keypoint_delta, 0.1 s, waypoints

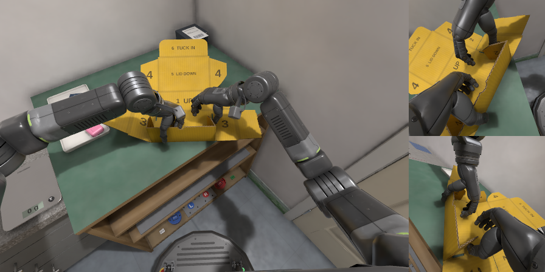R -4 479 416, -24 97 2, -84 -22 49, 49, tips 15 16 124, 21 80 125, 4 80 125, -13 81 121, -28 83 110. L -110 500 374, -10 98 -18, -47 -20 -86, 65, tips 16 -5 124, 21 -86 125, 4 -84 125, -13 -81 122, -28 -83 109. Base. Head -2 52. Camera 1365, -1 82 58, 100 1 0

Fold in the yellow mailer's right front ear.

R520500500496499502504501498t501502500i500500500m500500500r500500500l500500500 L499515501498495495493500486t500496500i500499500m500499500r500500500l500500500 B500500500 E498499
